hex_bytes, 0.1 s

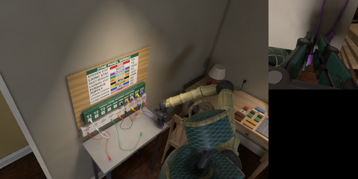R 305 1280 1110, 2 100 -2, 83 -1 56, 11. Camera 1332, 3 63 78, 100 -5 0

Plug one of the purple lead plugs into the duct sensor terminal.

71C7E17BE80A7F088BFFF
